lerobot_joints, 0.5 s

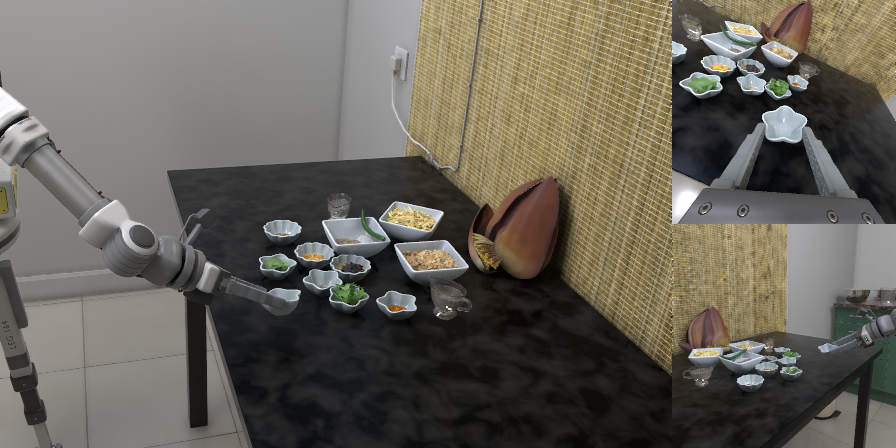R joints -20 68 26 69 60 36 48, 509 550 75, -7 86 -50, 95 22 23, 54. Torso joints 228. Camera 1501 261 713, -83 34 -44, 34 94 6
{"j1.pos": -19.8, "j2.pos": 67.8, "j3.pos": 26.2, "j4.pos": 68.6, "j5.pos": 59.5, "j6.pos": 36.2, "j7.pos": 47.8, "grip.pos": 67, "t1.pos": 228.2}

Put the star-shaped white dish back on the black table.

{"j1.pos": -18.5, "j2.pos": 71.8, "j3.pos": 21.6, "j4.pos": 62.8, "j5.pos": 58.3, "j6.pos": 44.6, "j7.pos": 61.5, "grip.pos": 55, "t1.pos": 228.1}
